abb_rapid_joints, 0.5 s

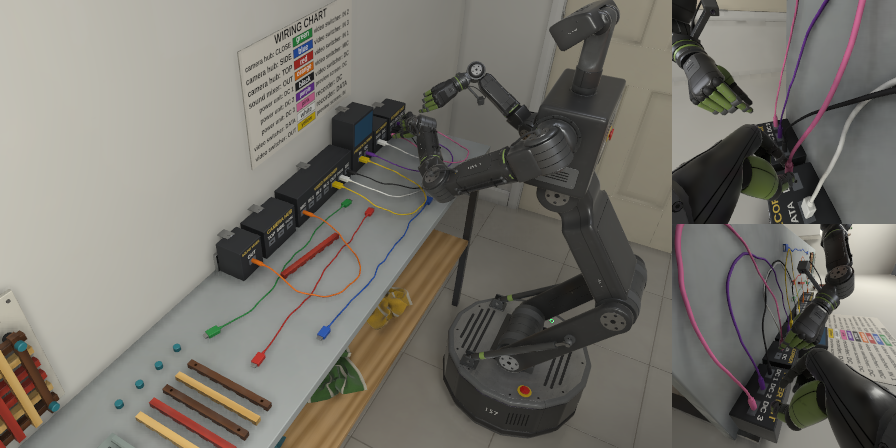R joints 25 26 9 93 69 -80 -109, 576 -294 949, 79 4 -61, -4 100 2, 10, tips 15 29 124, 15 64 125, 6 44 74, -10 40 66, -21 39 60. L joints 53 3 -64 74 28 -38 -43, 609 -138 904, 81 -3 -59, 4 100 -1, 0, tips 14 -37 124, 16 -59 126, 7 -45 63, -10 -42 56, -22 -41 51. Torso joints 431. Base. Camera -129 1506 1911, 41 -67 -62, -86 -51 -1
T_ROB_R: MoveAbsJ [25.3,25.9,9.2,93.4,68.8,-79.5,-108.8], vmax, fine, tool0;
T_ROB_R: g_MoveTo 9.7;
T_ROB_R: Set_thumb [15.4,29.2,124.4];
T_ROB_R: Set_index [15.4,64.1,125.2];
T_ROB_R: Set_middle [6.3,43.7,74.5];
T_ROB_R: Set_ring [-9.9,39.9,66.1];
T_ROB_R: Set_little [-21.4,38.6,59.8];
T_ROB_L: MoveAbsJ [53.2,2.9,-64.5,73.7,27.7,-37.9,-43.4], vmax, fine, tool0;
T_ROB_L: g_MoveTo 0.0;
T_ROB_L: Set_thumb [14.5,-36.7,124.2];
T_ROB_L: Set_index [15.7,-58.5,125.8];
T_ROB_L: Set_middle [6.6,-44.8,63.2];
T_ROB_L: Set_ring [-9.9,-42.1,56.3];
T_ROB_L: Set_little [-21.7,-41.2,51.1];
Set_torso [430.6];
Set_base [0.0,0.0,0.0];

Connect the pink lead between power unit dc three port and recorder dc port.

T_ROB_R: g_MoveTo 9.1;
T_ROB_R: Set_thumb [15.4,29.0,124.3];
T_ROB_R: Set_index [15.1,64.7,125.1];
T_ROB_R: Set_middle [6.5,43.1,74.0];
T_ROB_R: Set_ring [-10.0,40.1,65.6];
T_ROB_R: Set_little [-21.2,38.6,59.9];
T_ROB_L: MoveAbsJ [53.3,2.2,-64.5,71.4,27.6,-36.7,-43.6], vmax, fine, tool0;
T_ROB_L: g_MoveTo 0.5;
T_ROB_L: Set_thumb [16.5,-49.7,120.2];
T_ROB_L: Set_index [18.7,-44.5,120.8];
T_ROB_L: Set_middle [6.6,-44.4,63.1];
T_ROB_L: Set_ring [-9.9,-43.2,55.3];
T_ROB_L: Set_little [-21.7,-42.3,51.0];
Set_base [0.1,0.0,0.0];
